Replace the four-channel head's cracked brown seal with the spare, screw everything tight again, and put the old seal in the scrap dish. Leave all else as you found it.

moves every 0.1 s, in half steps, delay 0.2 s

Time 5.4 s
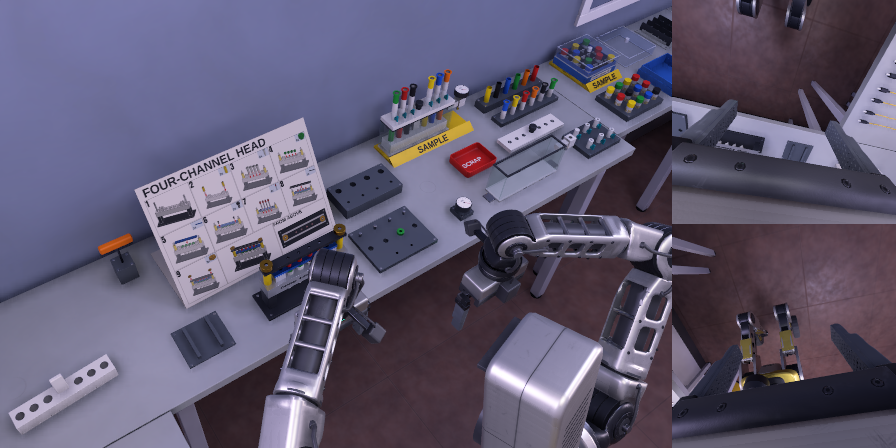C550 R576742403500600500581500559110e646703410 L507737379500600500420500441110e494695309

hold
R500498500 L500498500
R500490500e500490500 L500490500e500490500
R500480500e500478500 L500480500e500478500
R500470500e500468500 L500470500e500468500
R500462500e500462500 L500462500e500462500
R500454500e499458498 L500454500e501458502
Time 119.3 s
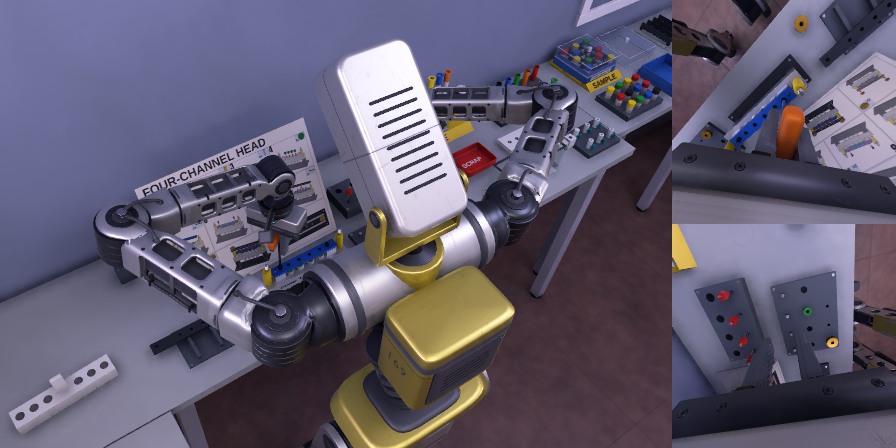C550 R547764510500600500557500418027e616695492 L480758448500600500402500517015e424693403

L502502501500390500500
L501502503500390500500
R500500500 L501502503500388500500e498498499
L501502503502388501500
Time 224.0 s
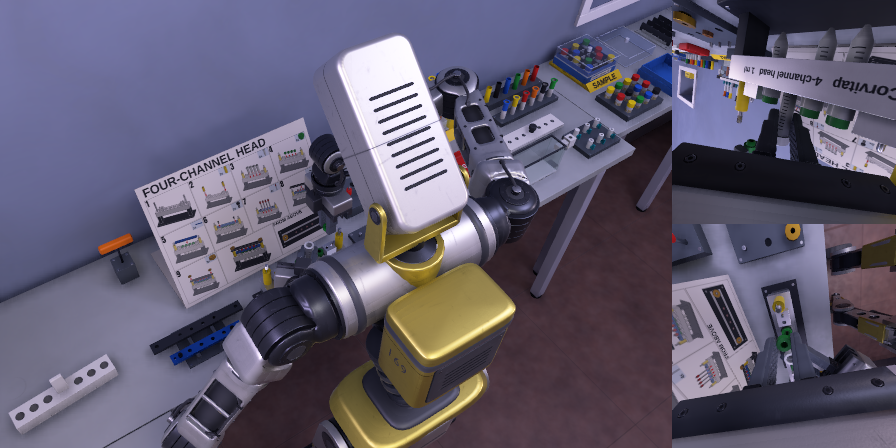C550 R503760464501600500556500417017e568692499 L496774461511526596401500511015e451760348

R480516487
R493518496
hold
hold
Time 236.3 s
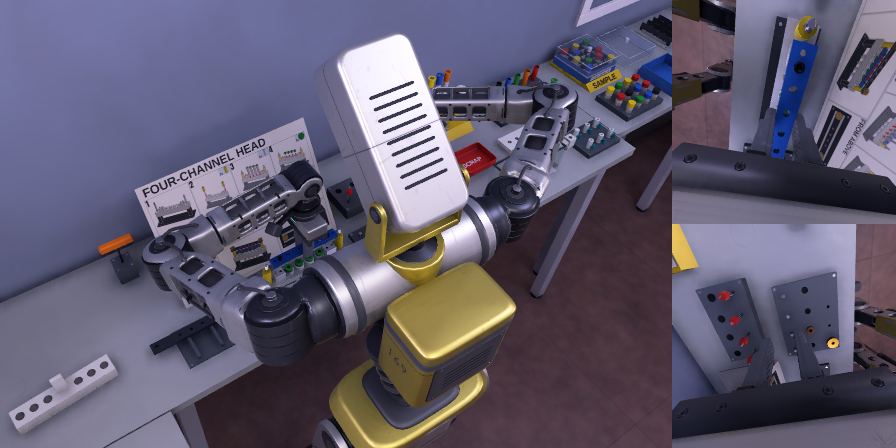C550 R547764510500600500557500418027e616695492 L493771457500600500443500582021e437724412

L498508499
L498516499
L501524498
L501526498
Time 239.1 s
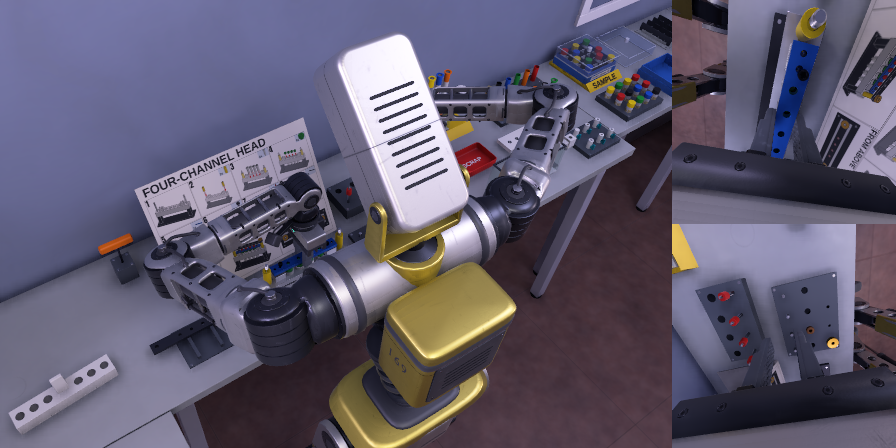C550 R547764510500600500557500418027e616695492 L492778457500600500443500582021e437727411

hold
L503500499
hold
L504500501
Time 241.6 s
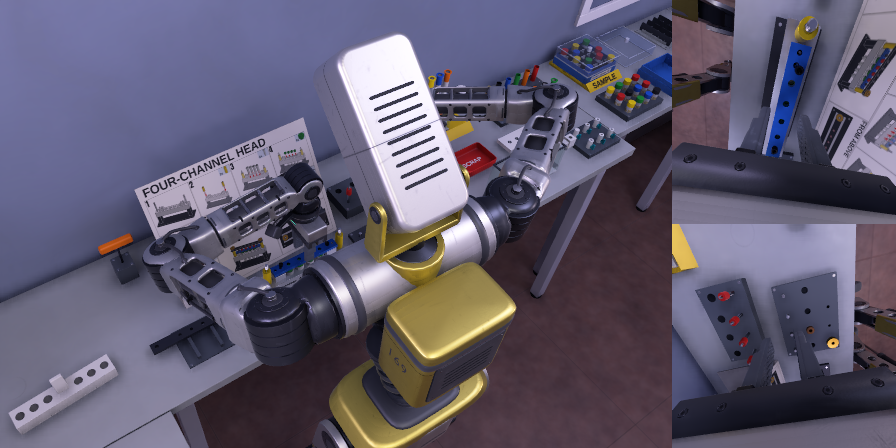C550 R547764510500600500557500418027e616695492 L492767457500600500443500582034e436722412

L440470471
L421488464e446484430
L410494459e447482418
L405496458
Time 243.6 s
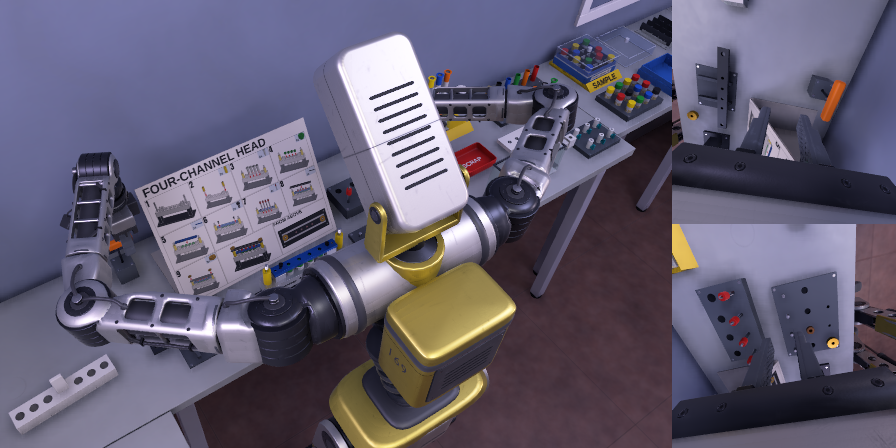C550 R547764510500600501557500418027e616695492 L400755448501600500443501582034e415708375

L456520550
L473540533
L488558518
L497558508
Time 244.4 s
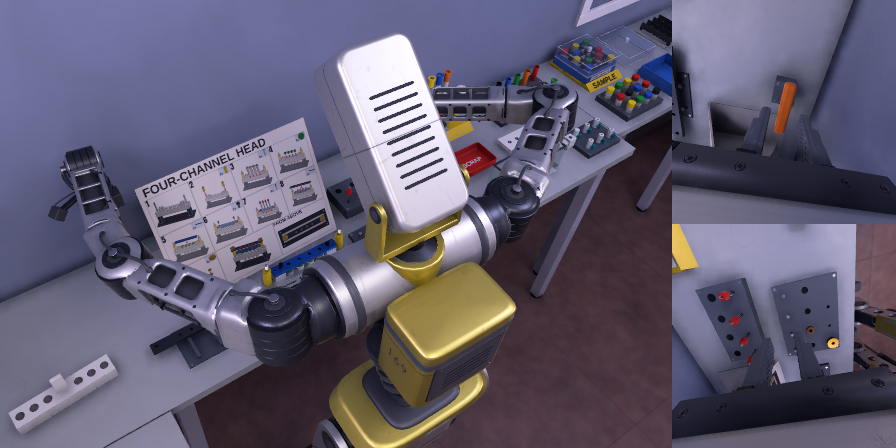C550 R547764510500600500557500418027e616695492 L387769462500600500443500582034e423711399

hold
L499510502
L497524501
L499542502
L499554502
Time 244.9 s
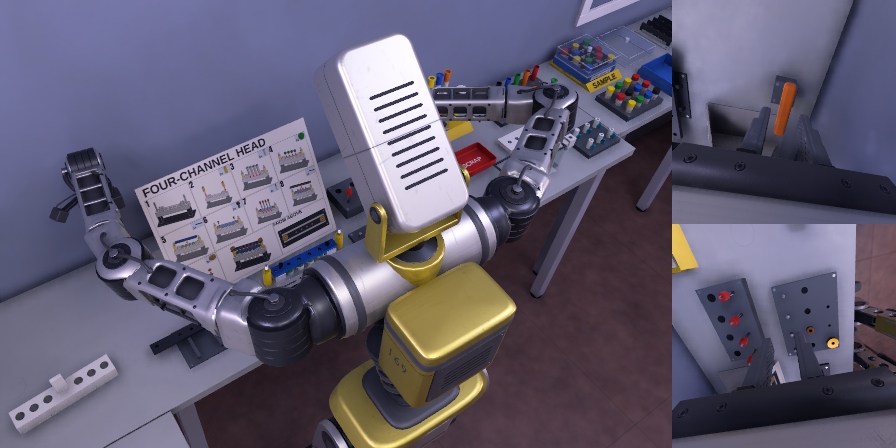C550 R547764510500600500557500418027e616695492 L387770462500600500443500582034e423711399

L500558500
L500556500
L498544499
L500530500
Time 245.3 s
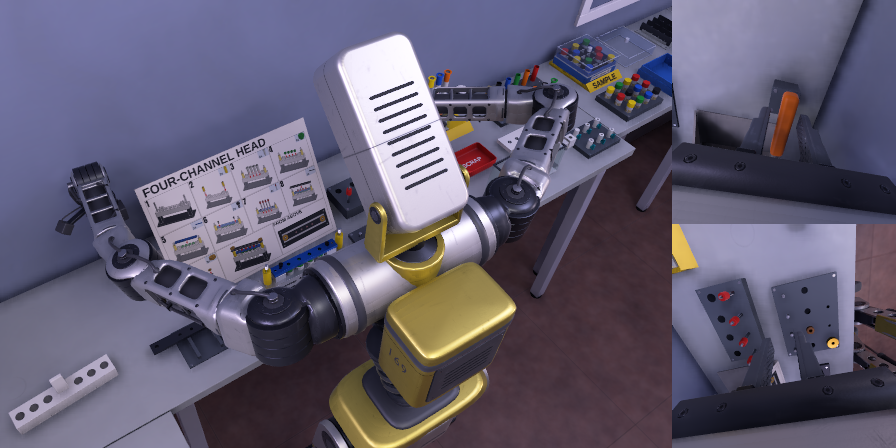C550 R547764510500600500557500418027e616695492 L387781462500600500443500582034e426716402

L500514500
hold
hold
L500500500500500500466
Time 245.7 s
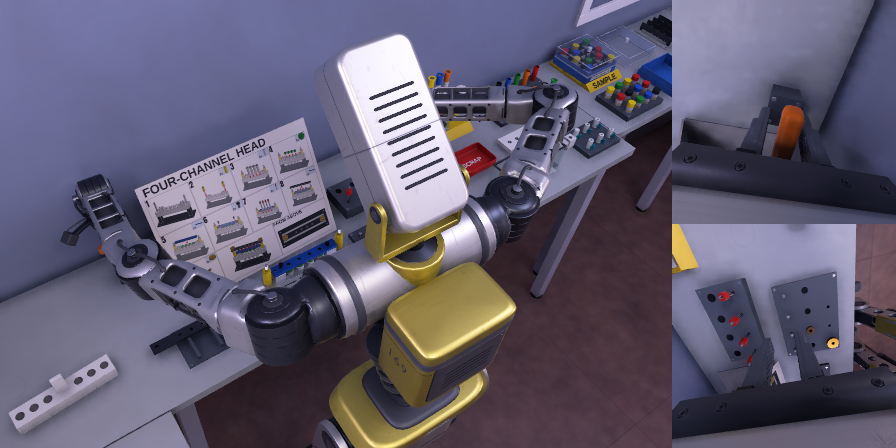C550 R547764510500600500557500418027e616695492 L387788462500600500443500582034e428719404

hold
hold
hold
L500498500
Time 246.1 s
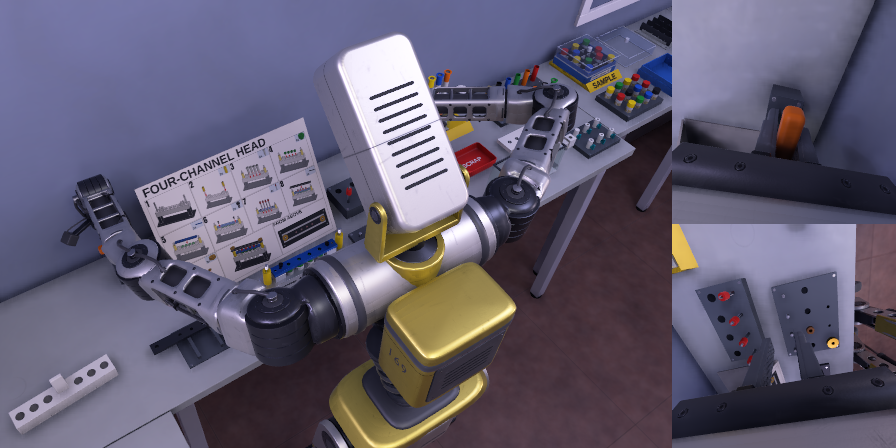C550 R547764510500600500557500418027e616695492 L387788462500600500443500582015e428719404

L500490500
L500480500
L500464500
L500452500e483474486
L498444499
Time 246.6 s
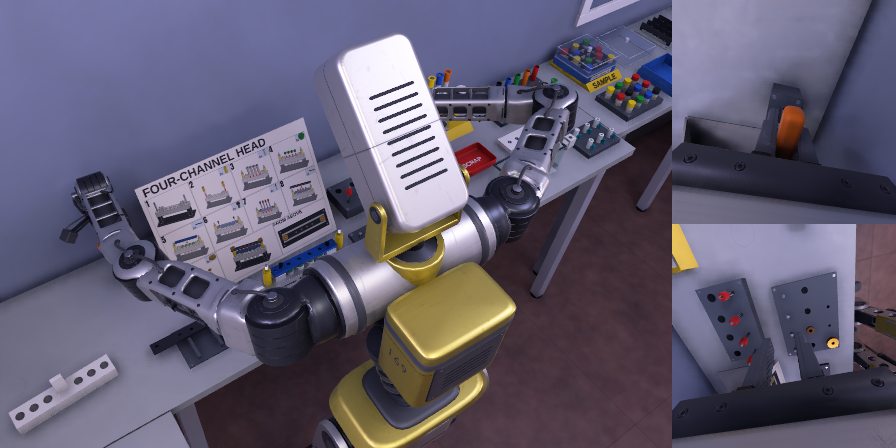C550 R547764510500600500557500418027e616695492 L387784462500600500443500582015e427717403

L500440500
L502432501
L500424500
L500428500
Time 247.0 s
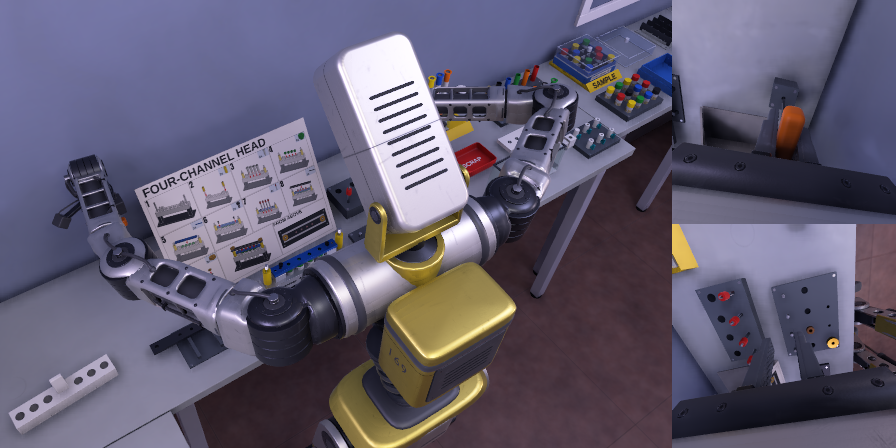C550 R547764510500600500557500418027e616695492 L387770462500600500443500582015e423711400

L500440500
L500458500
L500474500
L500488500
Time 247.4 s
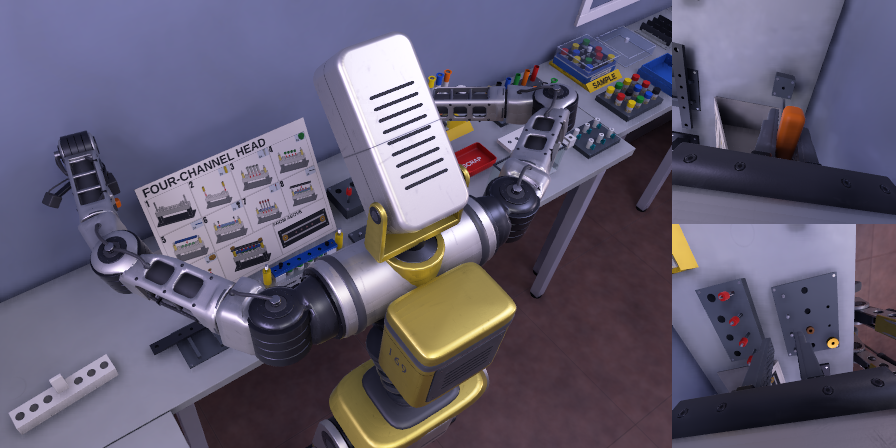C550 R547764510500600500557500418027e616695492 L387757462500600500443500582015e422705399

hold
hold
R494500491
R485498480
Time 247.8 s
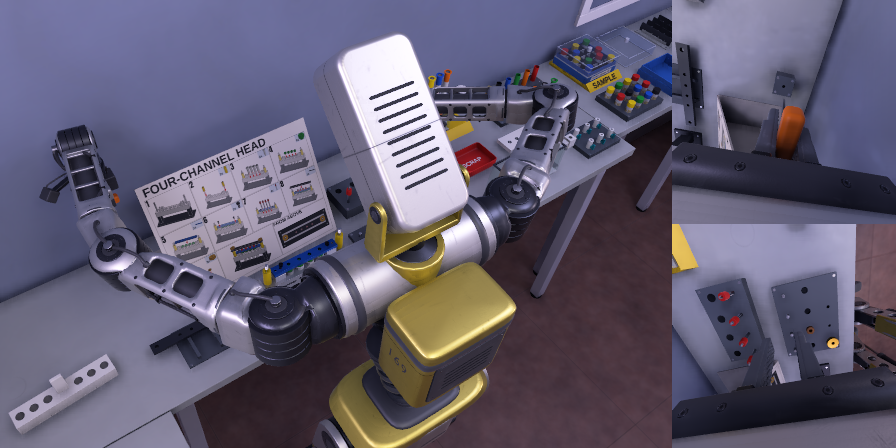C550 R547764510500600500557500418027e616695492 L387755462500600500443500582015e422705399

R471496464
R458494448e464492514
R445494434e453490519
R438492424e442492521
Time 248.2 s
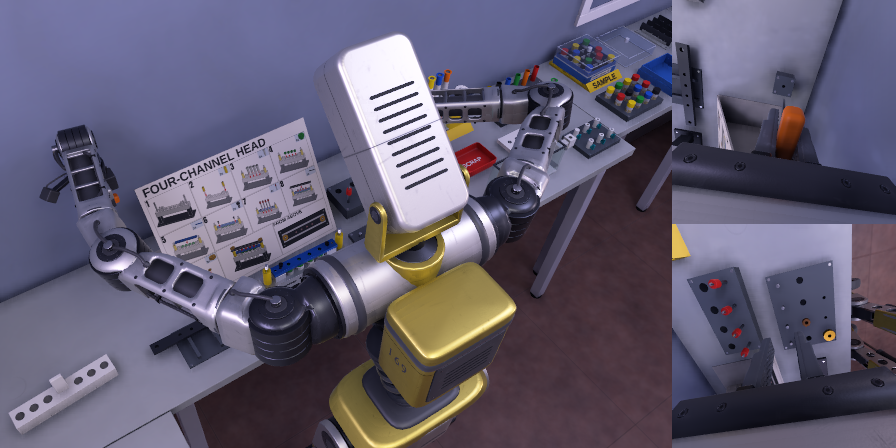C550 R543763504500600500557500418027e614695493 L387755462500600500443500582015e422705399

R435492420e431492521
R437494419
R433492421
R432494423
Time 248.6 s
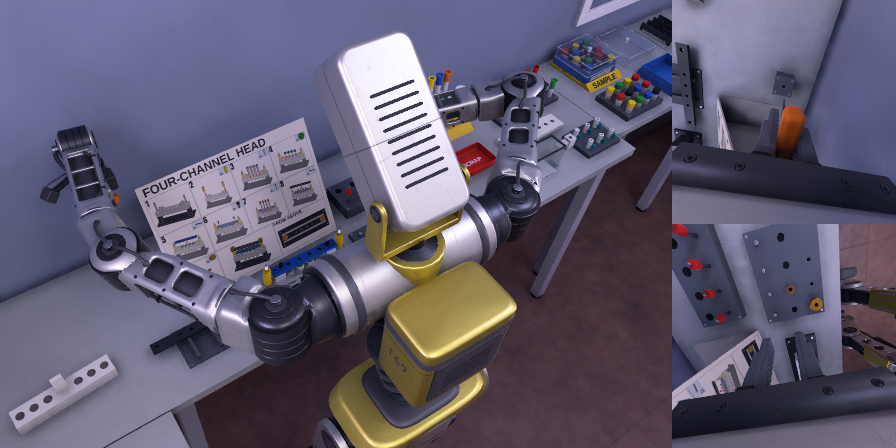C550 R527762485500600501557501418027e596693499 L387755462500600500443500582015e422705399

R428498428
R423502431e395498495
R418504435e394498486
R418506440
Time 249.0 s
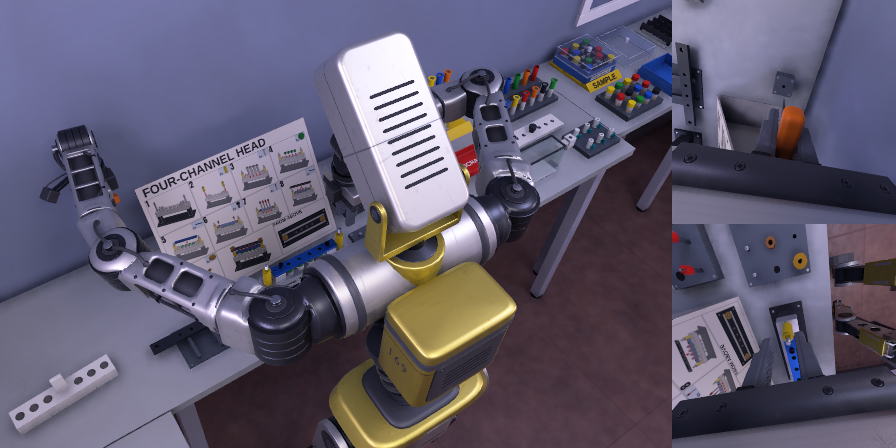C550 R513761471500600501557500418027e580693500 L387755462500600500443500582015e422705399

R417506441
R418506442
R428506446499500502500
R438504456
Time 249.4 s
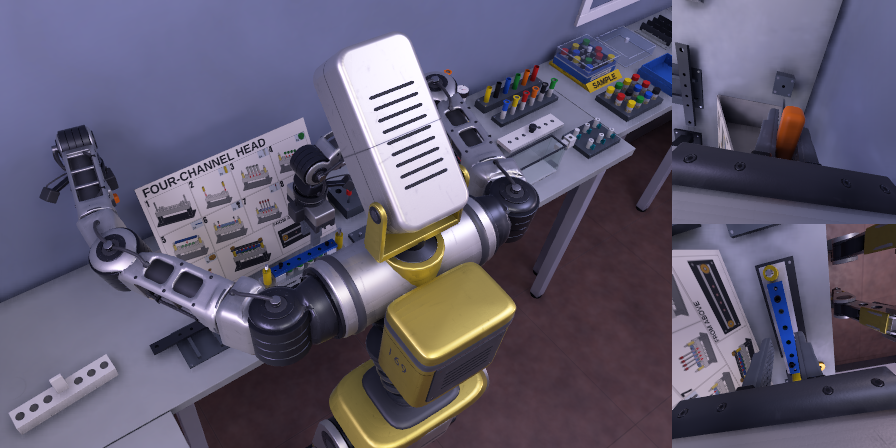C550 R494762458500600501557500418027e557694496 L387755462500600500443500582015e422705399

R458504469
R476502482
R488500492
hold
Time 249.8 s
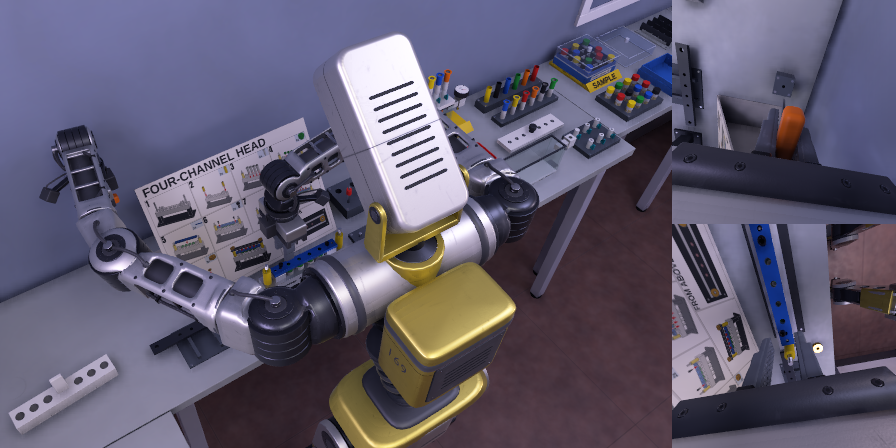C550 R482763450500600500557500418027e542696489 L387755462500600500443500582015e422705399

hold
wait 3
R501500503
hold
hold
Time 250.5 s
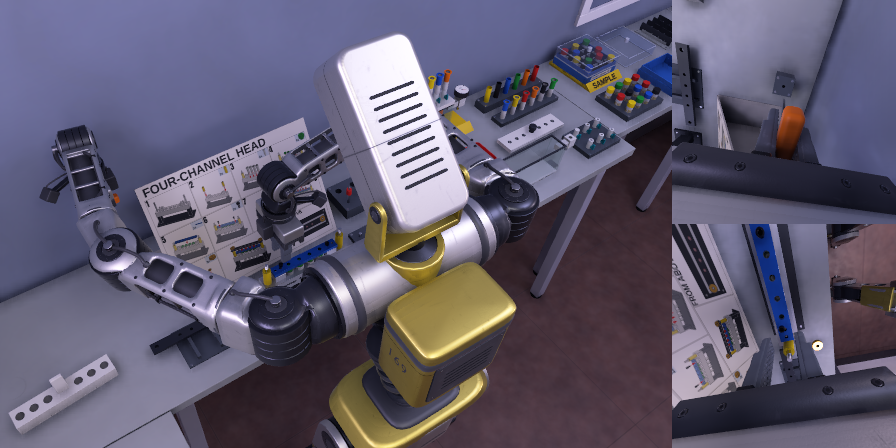C550 R481763449500600500557500418027e541696488 L387755462500600500443500582015e422705399

hold
R497512501
R497526501500500500497
R497540501
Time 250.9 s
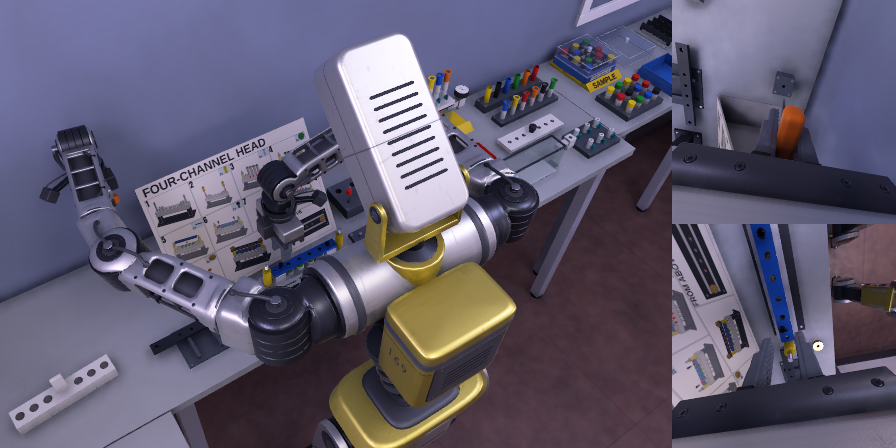C550 R481764449500600500557500418027e541697488 L387755462500600500443500582015e422705399

R496546502
R496538502
R497526501
R500512500
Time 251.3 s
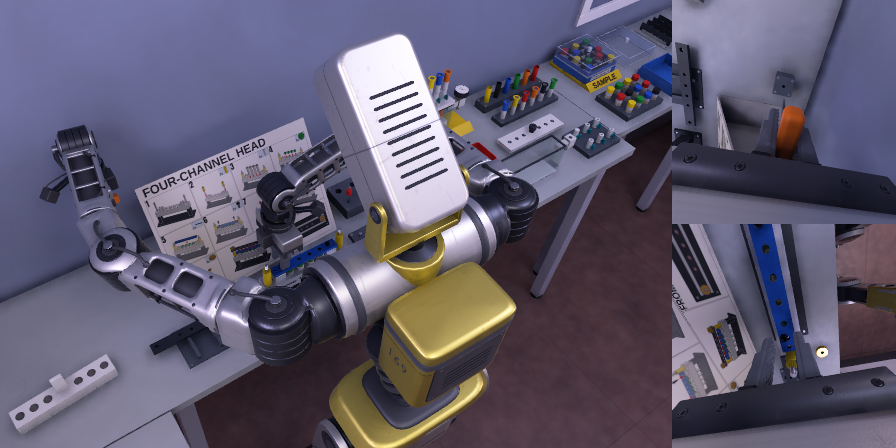C550 R480772450500600500557500418024e540701487 L387755462500600500443500582015e422705399

hold
R500500500
hold
R500500500500500500476
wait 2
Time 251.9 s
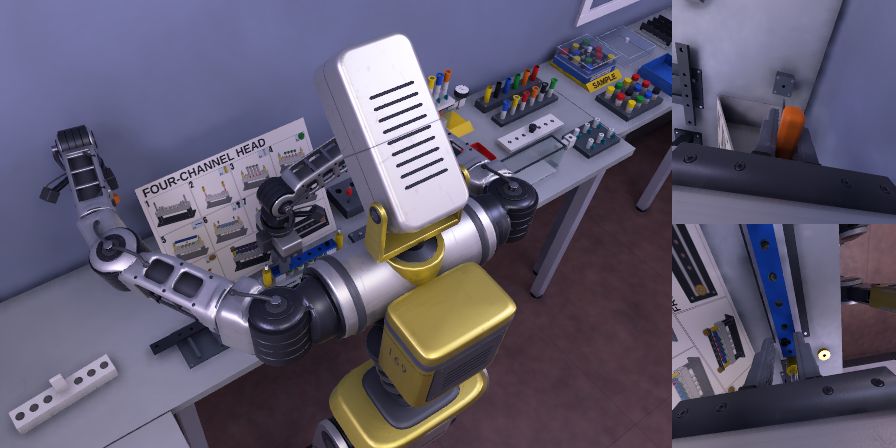C550 R480775450500600500557500418024e540703487 L387755462500600500443500582015e422705399

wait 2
R500498500
R500496500
R500494500
hold
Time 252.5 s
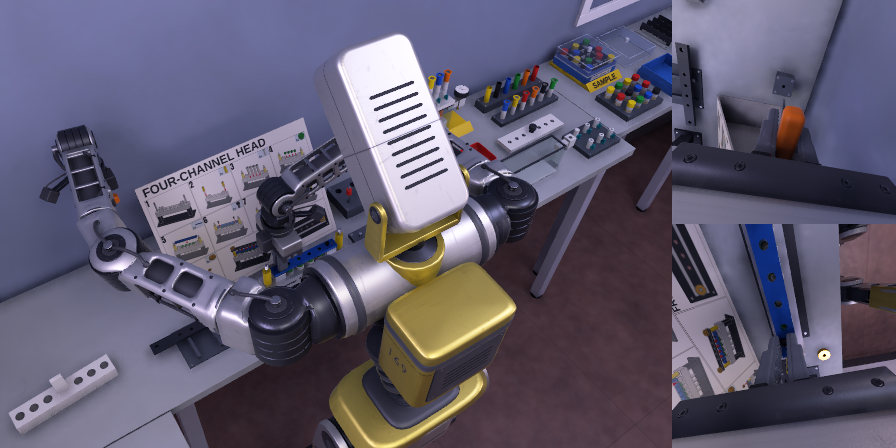C550 R480774450500600500557500418009e540702487 L387755462500600500443500582015e422705399

R502498501
R502498501
hold
hold
R500502500 L500508500
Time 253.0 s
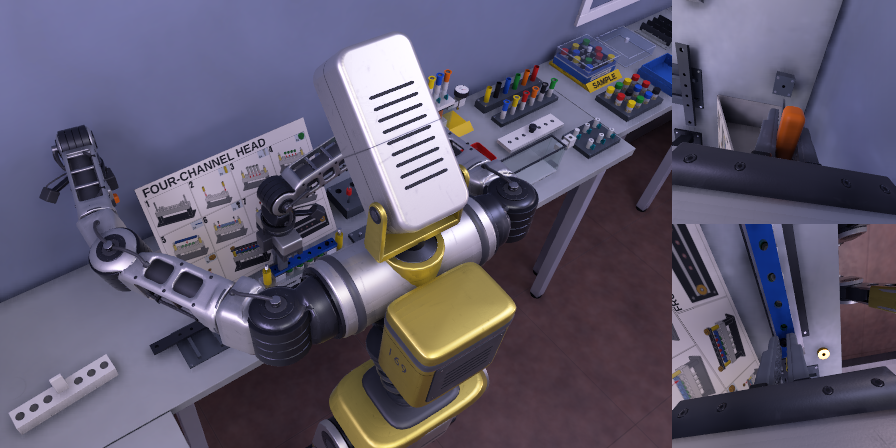C550 R480774450499600500557500418009e540702487 L387755462500600500443500582015e422705399

R500504500 L498520499
R500504500 L498540499
R500504500 L500554500
L502558501
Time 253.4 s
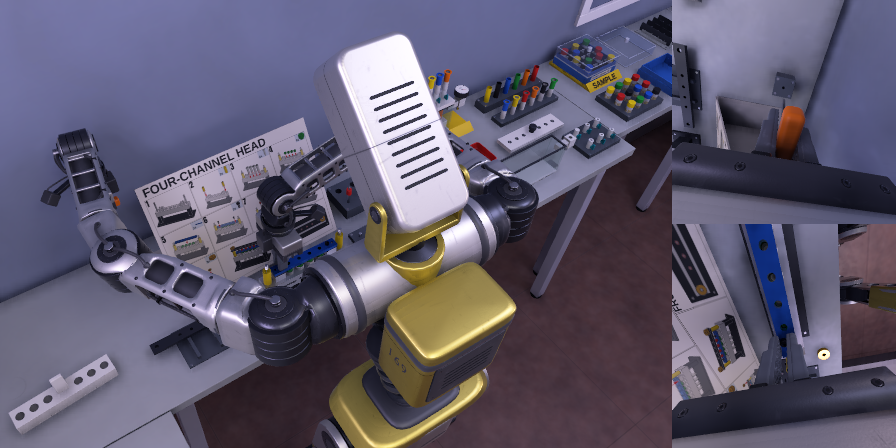C550 R480774450500600500557500418009e540702487 L387758462500600500443500582015e422706399

L500556500
L500544500
L502528501
L500514500
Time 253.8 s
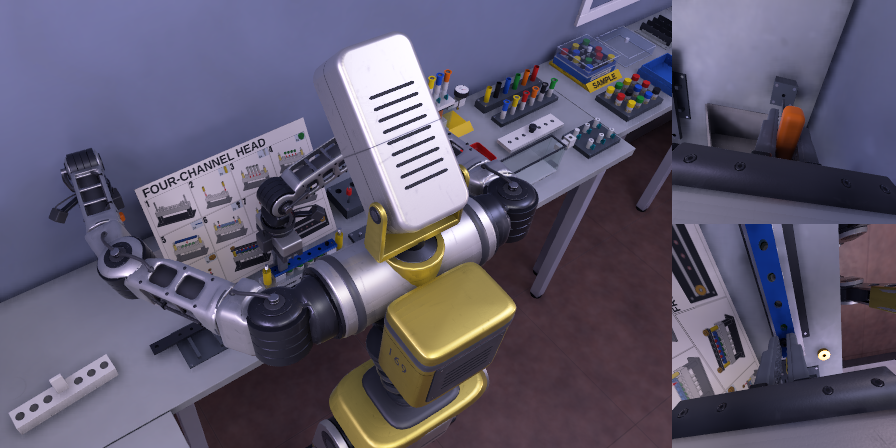C550 R480775450500600500557500418009e540703487 L387772462500600500443500582015e424712400

hold
hold
hold
L502506501
L502514501
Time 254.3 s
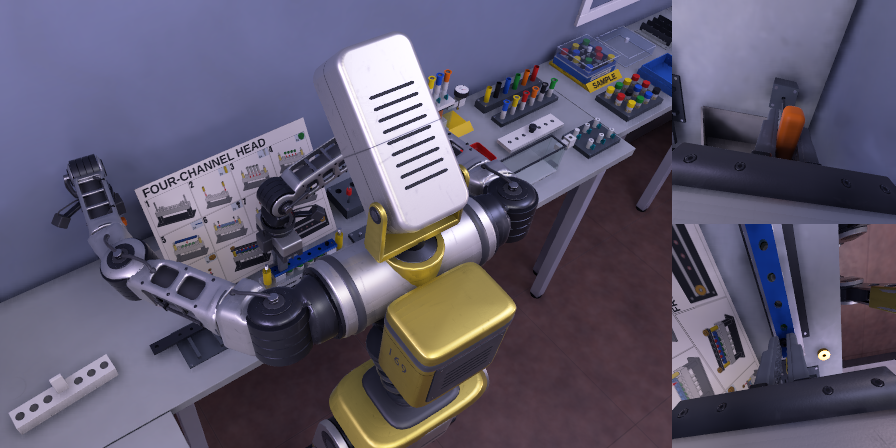C550 R480774450500600500557500418009e540703487 L387774462500600500443500582015e424713400

L502518501
L500514500
L500508500
hold
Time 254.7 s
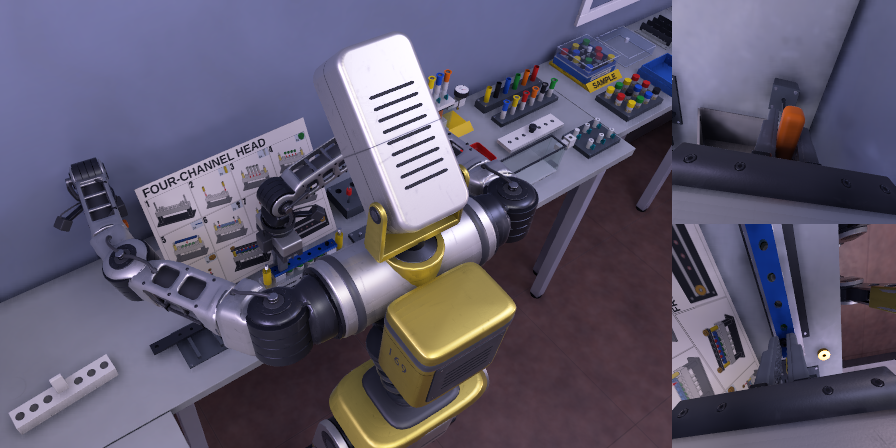C550 R480774450500600500557500418009e540703487 L387777462500600500443500582015e425714401

hold
hold
L500508500
L500520500
L500536500
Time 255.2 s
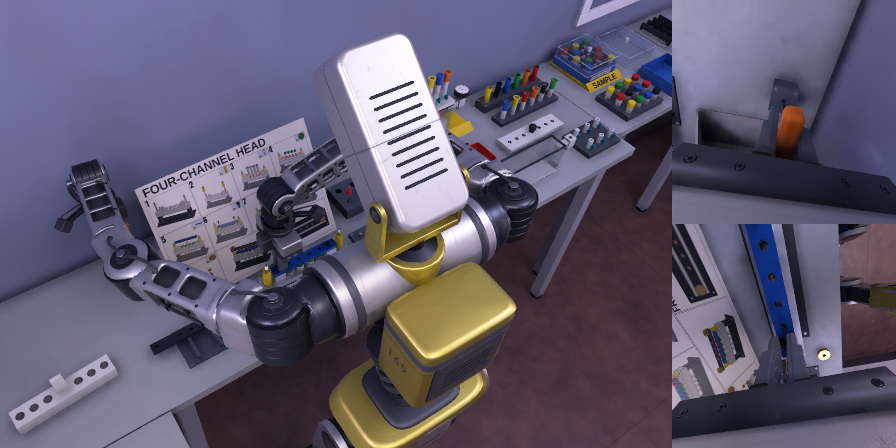C550 R480774450500600500557500418009e540703487 L387778462500600500443500582015e425715401

L500546500
L500540500
L500526500
L500512500
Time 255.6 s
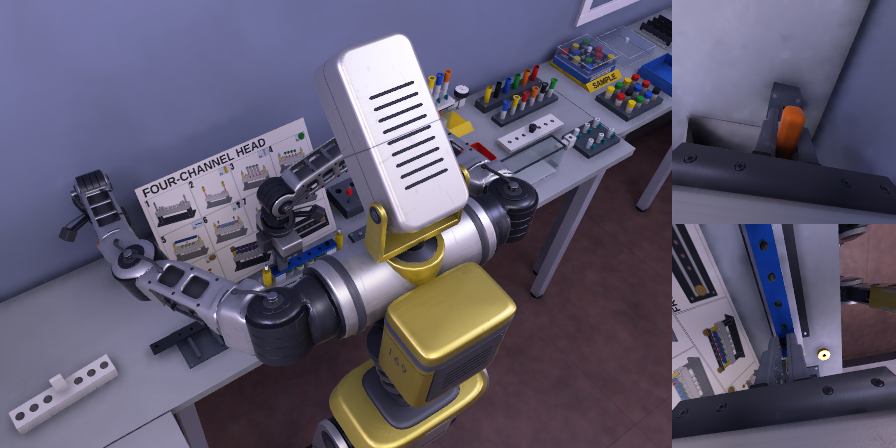C550 R480774450500600500557500418009e540703487 L387786462500600500443500582015e427717403

hold
hold
L500502500500500500517
hold
hold
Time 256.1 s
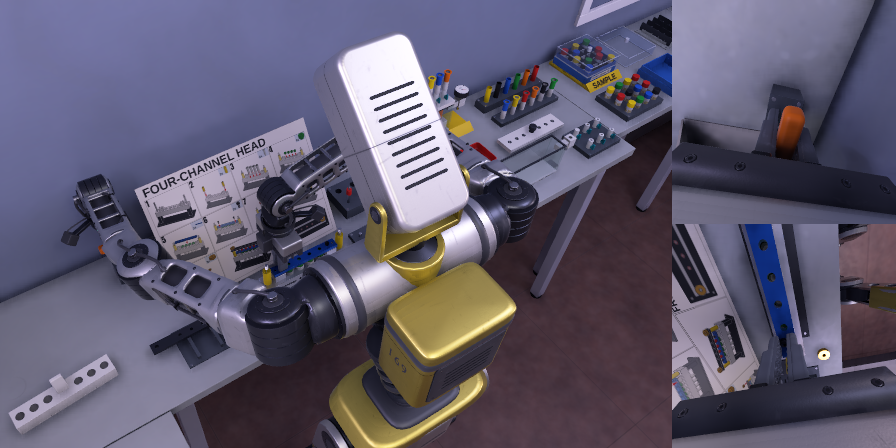C550 R480774450500600500557500418009e540703487 L387788462500600500443500582015e429719405

hold
L500494500
L500482500
L500462500
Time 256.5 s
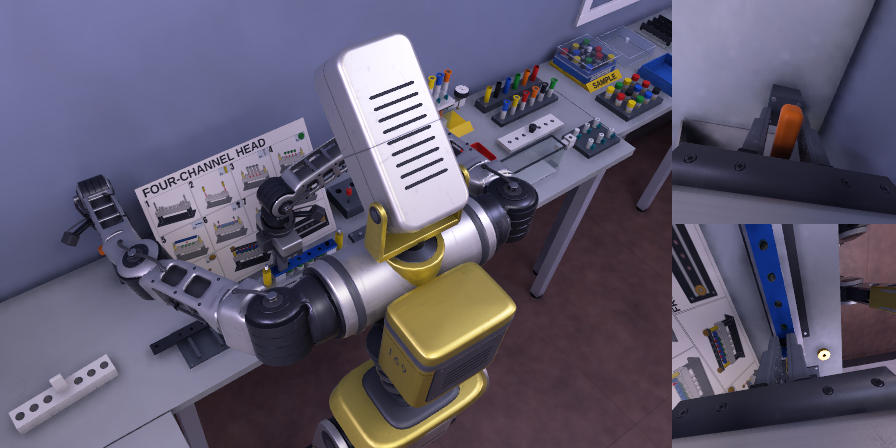C550 R480774450500600500557500418009e540703487 L387788462500600500443500582032e429719405

L500438500e479470481
L501418498
L506406494
L516412484
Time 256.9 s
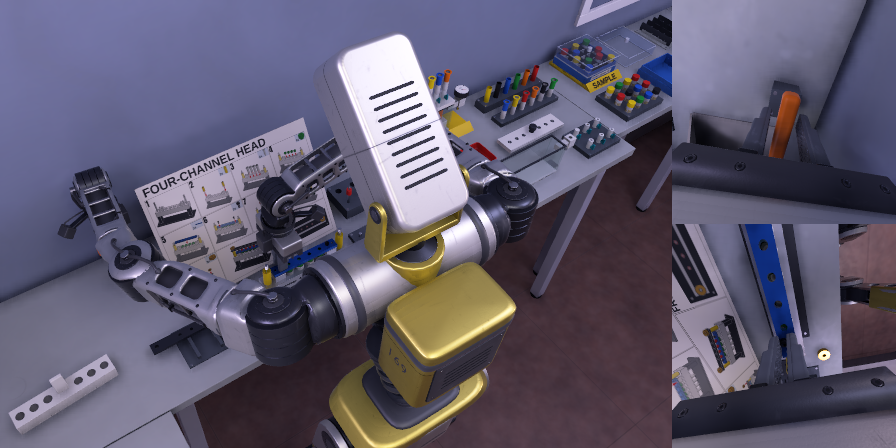C550 R480775450500600500557500418009e540703487 L387780462500600500443500582032e426715402

L531430468
L547458448
L563482432e474500403
L573496424e482500398
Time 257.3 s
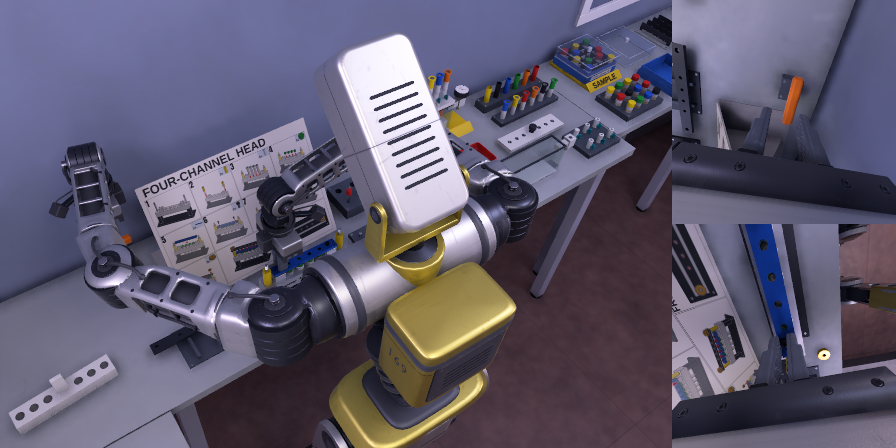C550 R480774450500600500557500418009e540703487 L392760457499600500443499582032e418709387

L577502422
L577504424502500494497
L581506429505498489497
L589510439512498482497
